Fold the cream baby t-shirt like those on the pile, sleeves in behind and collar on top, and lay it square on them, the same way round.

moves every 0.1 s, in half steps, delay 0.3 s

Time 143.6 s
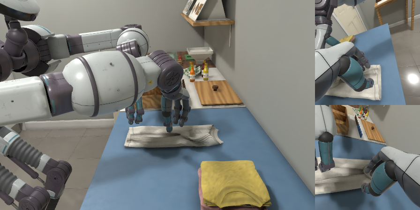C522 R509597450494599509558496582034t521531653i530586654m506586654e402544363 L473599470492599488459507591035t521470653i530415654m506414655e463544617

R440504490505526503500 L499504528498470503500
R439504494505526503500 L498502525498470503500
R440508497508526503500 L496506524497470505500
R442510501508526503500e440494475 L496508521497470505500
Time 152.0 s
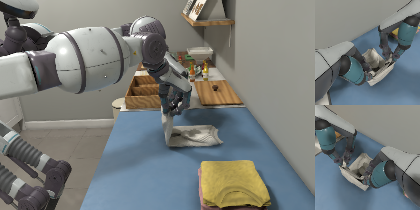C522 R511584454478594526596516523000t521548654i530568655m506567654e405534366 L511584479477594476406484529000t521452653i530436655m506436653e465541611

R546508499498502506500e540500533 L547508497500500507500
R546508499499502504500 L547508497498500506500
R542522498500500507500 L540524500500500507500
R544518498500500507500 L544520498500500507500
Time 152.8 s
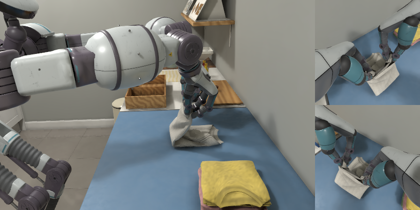C522 R529588453468591526594526522000t521548654i530568655m506567654e421536380 L529588478466591476408473529000t521452653i530436655m506436653e469545601

R534534498500500507500e535510537 L534534498498500506500e506512476
R532536499500500507500 L534536498499500504500
R530536498498500506500 L532538499501500506500
R529540500498500506500 L527544499500500507500
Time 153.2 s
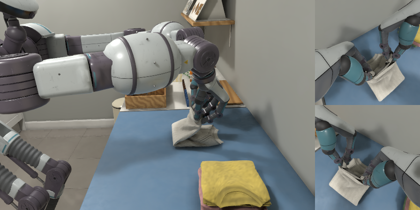C522 R536594453464589526592531523000t521548654i530568655m506567654e428539387 L536594478461589476410469529000t521452653i530436655m506436653e470549596

R526538500500500507500 L526540500500498507500
R517526499 L516524501
L504508501
hold
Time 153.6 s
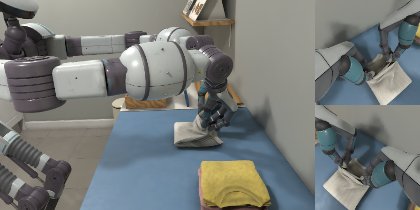C522 R542602452459587526591536523000t521548654i530568655m506567654e434544395 L543602478457587476411464529000t521452653i530436655m506436653e472553590

hold
L500500500
hold
R503502499 L503504499
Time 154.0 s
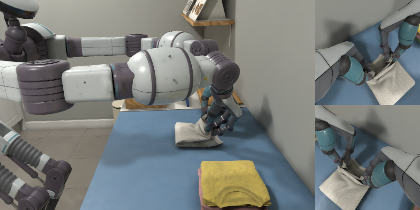C522 R544604452458587527590537523000t521548654i530568655m506567654e435544396 L544604478456587476412463529000t521452653i530436655m506436653e472553589

hold
R502500501
hold
hold
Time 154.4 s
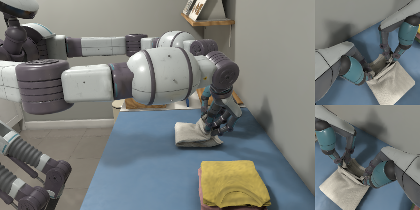C522 R544604452458587527590537523000t521548654i530568655m506567654e435544396 L544604478456587476412463529000t521452653i530436655m506436653e472554589

hold
R500506500 L502506501
R501512498501500503500 L502512501501500503500
R503518499 L503518499
R503520499501500503500 L503520499501502503500
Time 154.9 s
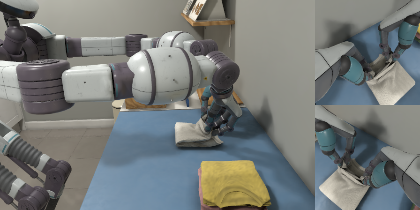C522 R544604453458587527590537523000t521548654i530568655m506567654e435545396 L544604478456587476411463529000t521452653i530436655m506436653e472554589

R504518498 L503520499
R502514497499500502500 L502516501499500502500
R501508498 L502510501
hold
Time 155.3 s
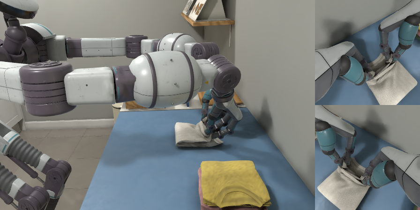C522 R544608452456586527589538523000t521548654i530568655m506567654e436547398 L544608478454586477412461529000t521452653i530436655m506436653e472556588

hold
hold
hold
hold
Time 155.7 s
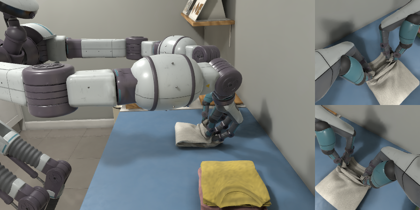C522 R545609452456586527589539523000t521548654i530568655m506567654e436547398 L545610478454586476412461529000t521452653i530436655m506436653e472557588

R497498501 L498498499
hold
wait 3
R498500499501500498500t502519493i500488495m500497498 L499498502501500498500t502485495i499511496m500501500
R498498499501500496500t501507497i500497498m500503500 L496496502501500496500t502495498i500500499m499495501
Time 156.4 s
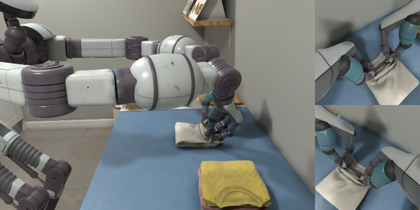C522 R544609452456586527589539523000t521548654i530568655m506567654e436547398 L545609478454586476412461529000t521452653i530436655m506436653e472557588

R497498498500500493500t501494498i500507499m500509500e489490483 L494496501500500493500t501506500i500488501m499489502e498490513
R496496499500500493500t500490499i499510499m500510500 L494498501500500493500t501510500i500487500m500487501
R494496501500500493500t500488500i499510500m500508501 L497496501500500493500t501512501i500485500m500491501
R498496499500500493500t500492500i500506500 L499496502500500493500t500507500i500494499
R503490499499500490500t500498500i500501500 L502490501498500492500t500502500i500499499
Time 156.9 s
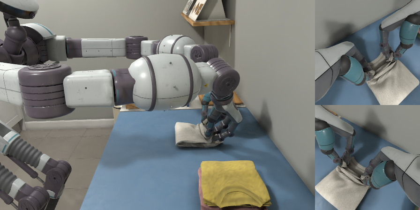C522 R544609452459587527591536523005t521546653i530571654m506573654e434546395 L544609478457587476411464529005t521454653i530430656m506428654e471555590

R507482500500500488500 L506482502499500487500
R507476500500500486500 L509476501500500486500
R509476497500500486500 L509474501500500486500
R508470495500500488500 L509470501499500487500
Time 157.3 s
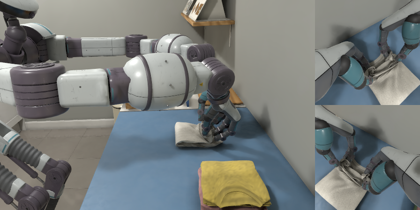C522 R544607452464590526593530523021t521537653i530579654m506578655e432545392 L544608478462589476409469529021t521463653i530421655m506422654e471554593

R505466496500500488500 L508464503499500490500
R505460496499500490500 L506460506499500490500e500474512
R503462495499500490500e489478488 L504460505499500490500
R502474497 L503474502
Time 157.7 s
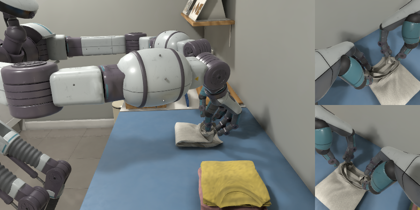C522 R546601451473593526595522522020t521538653i530578654m506578655e429543389 L547602479471593476407479529021t521463653i530422654m506422654e470552595

L502490501
hold
hold
hold
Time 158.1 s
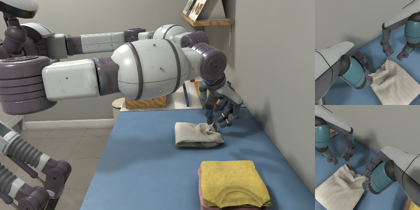C522 R547594450478594526596516522020t521538653i530578654m506578655e428540387 L547595479476594475406484529020t521463653i530422654m506422654e470548597

hold
R499498502 L497496501
R499498502
hold
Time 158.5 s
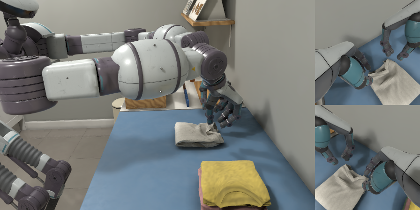C522 R547595450478594526596517523020t521538653i530578654m506578655e428540387 L548596479476594475406483529021t521463653i530422654m506422654e470548597

hold
hold
R493500500499500497500t500496500i500504500m500504499 L492494509501502498500
R487498501498502496500t500493500i500507500m500507499 L482490520503504495500
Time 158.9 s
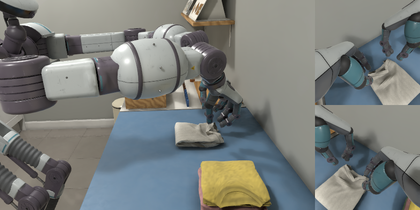C522 R547595451478594526596517523020t521538653i530578654m506578655e428540387 L547595480476594475406483529021t521463653i530422654m506422654e470548597

R483496501494504494500t500490500i500510500m500510500 L476486530504506493500
R482494502495504492500t500490500i500510500m500509500 L473484530502508494500
R480496501495502492500 L471484534502508494500
R479498503495502492500m500503500 L468486534504508493500
R478498505493504493500 L463486538504508493500
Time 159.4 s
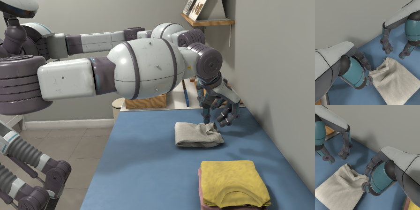C522 R545594451481595524597514520036t521530653i530586654m505587654e425538383 L544593484479595478406486532020t521463653i530422654m506422654e468546604

R473498509494504491500 L458484539504508493500
R471496512494504491500e475478479 L453484543503508492500
R468498513494504491500 L449486546503510492500
R466500516494506491500 L442488548502510494500
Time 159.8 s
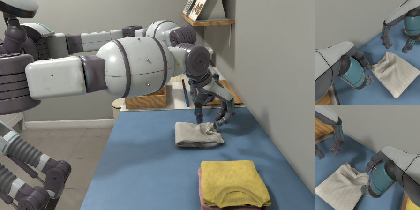C522 R541594451487597520598509518046t521525653i530591654m505591654e420536379 L537591491483597481407491537020t521463653i530422654m506422654e464545614

R462508518493508493500 L437492550502510494500
R462504525493508493500 L432492549502510494500e461492568
R462504525493508493500e488480492 L428492549500510493500
R461510527491508492500e488484492 L426494547499510494500
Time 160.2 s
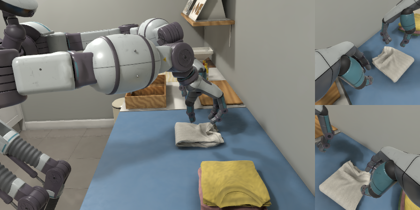C522 R534594454494598516599503514046t521525653i530591654m505591654e416533375 L526588501487598484409495542020t521463653i530422654m506422654e457545627

R465506528491508492500e496482499 L426492545499510494500
R466516526493508493500 L424498539501510496500
R473514523493508493500 L428496534502510494500
R477516521493506496500 L431498529501510496500
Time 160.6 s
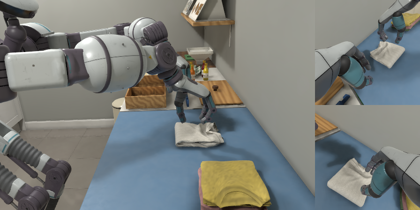C522 R526595459501599511600498508046t521525653i530591654m505591654e414530374 L512586511492598484412501548020t521463653i530422654m506422654e448544641

R482518520492506497500 L434498524499508497500
R487518516494504498500 L438500519500508500500
R491518513494504498500 L441500514500508500500e470496531
R493518510495504497500 L445500512500506500500e473496528
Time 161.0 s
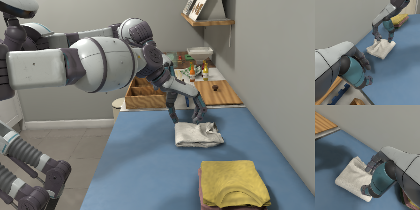C522 R521598464506600506600494503046t521525653i530591654m505591654e414530374 L497586517496599485416505554020t521463653i530422654m506422654e439545651

R493518510495504497500 L449500509501506498500e477496521
R495514508 L456500509501506498500
R497514508496502499500 L461502508
R499510504 L475502505
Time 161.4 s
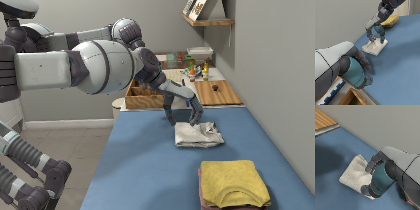C522 R519602466508600502600492500046t521525653i530591654m505591654e416531376 L485586520497599485419506558020t521463653i530422654m506422654e433545656

hold
hold
L501500498500502500500
hold
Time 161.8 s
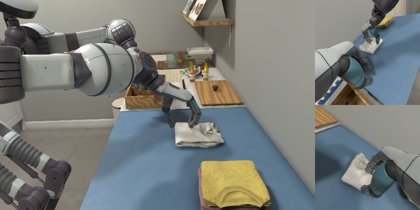C522 R519604468508600500600492499046t521525653i530591654m505591654e417532377 L479586522497599485420507559020t521463653i530422654m506422654e431545658

hold
hold
hold
R500502500
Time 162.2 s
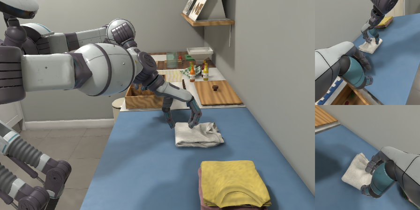C522 R519604468508600500600492499046t521525653i530591654m505591654e417532377 L479586522497599485420507560020t521463653i530422654m506422654e431545658

R500504500 L500502500
hold
hold
hold
R498508499501500496500
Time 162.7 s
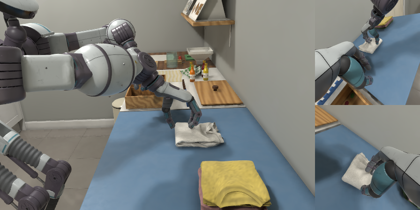C522 R519605468508600500600492499046t521525653i530591654m505591654e418532377 L479586522497599485420507560020t521463653i530422654m506422654e431545658

R494518498500500493500e496508495
R491526499500500493500e498514496
R492524502500500493500e498514496
R496520502
R499516502499500497500
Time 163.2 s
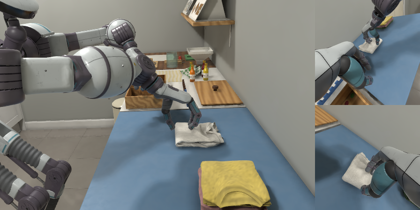C522 R518607467511599500599489499046t521525653i530591654m505591654e417533376 L479586522497599485420507560020t521463653i530422654m506422654e431545658

R502514501
R502512501499500497500
R503512499
R500514500501500498500
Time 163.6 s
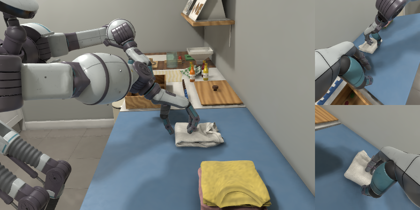C522 R518611468514599500599486498046t521525653i530591654m505591654e417536376 L479586522497599485420507560020t521463653i530422654m506422654e431545658

hold
R500504500
hold
hold
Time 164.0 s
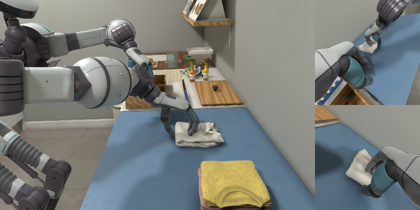C522 R518613468516599500599484498046t521525653i530591654m505591654e417538376 L479586522497599485420507560020t521463653i530422654m506422654e431545658

Ri500500501m501500501
Rt501501501i500501501
R503502499t500504500i500497500m500497500
R507502500499500497500t500505500i500494500m500494500
R512504500t500506500i500494500 L503500499
R512502500i500495500m500495500
R513504499499500497500t500504500i500494500m500495500
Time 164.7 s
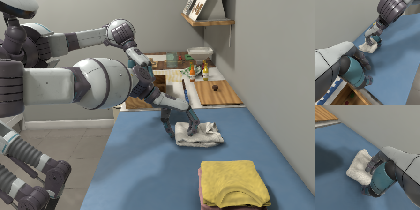C522 R518613468516599500599484498043t521527653i530590655m506590655e417538376 L479586522497599485420507560020t521463653i530422654m506422654e431545658

R513504499t500505500i500494500m500495500
R513504499499500497500t500505500i500494500m500495500
R513504499t500505500i500494500m500495500e506496506
R510504499501500498500t500505500i500494500m500495500
